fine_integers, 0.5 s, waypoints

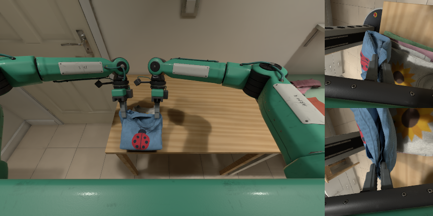R 465 25 161, -61 4 -79, 79 1 -61, 8. L 472 173 156, -61 -4 -79, 79 -4 -61, 6. Base. Head 0 53. Camera 131 1 659, 60 0 -80, 0 -100 0
46549,2467,16097,-18286,-18229,5861,761,47189,17344,15646,-18823,-18374,6788,568,0,0,0,-13,9213

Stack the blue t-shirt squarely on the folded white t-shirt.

49058,2500,14552,-17503,-17392,6869,776,49403,17343,14310,-17977,-17543,7841,403,20,7,0,-33,9215
